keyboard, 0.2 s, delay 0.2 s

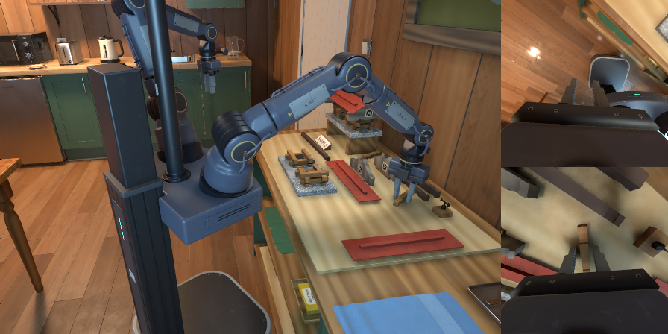R 494 581 946, -1 100 0, 69 0 -72, 32. L -173 327 1396, 0 100 0, 62 0 -78, 29. Base. Camera 610, -1 44 90, 100 1 0

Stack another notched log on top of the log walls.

R> x32
